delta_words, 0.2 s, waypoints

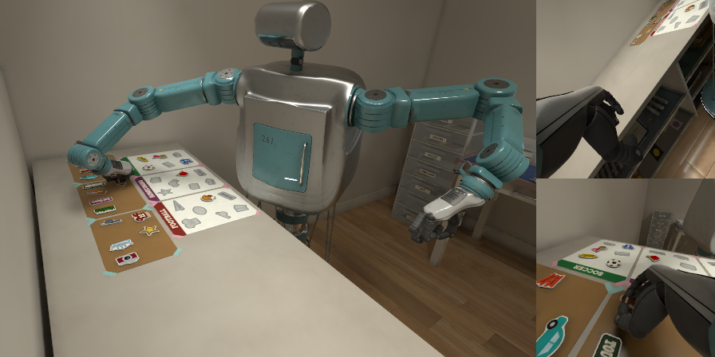R -508 529 1068, -33 81 48, 83 0 56, 3, tips 18 34 106, 18 59 108, 7 45 62. L 388 403 595, 0 100 0, 94 0 33, 28, tips 16 -17 107, 16 -76 107, 6 -44 75. Base. Camera 535, 3 41 91, 100 -7 0

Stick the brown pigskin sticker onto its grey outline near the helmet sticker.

R up 4 tipaway 0 close 3t500501499i500496498m500500501 L right 0 open 1t500500499i500500500m500500500 B500500500
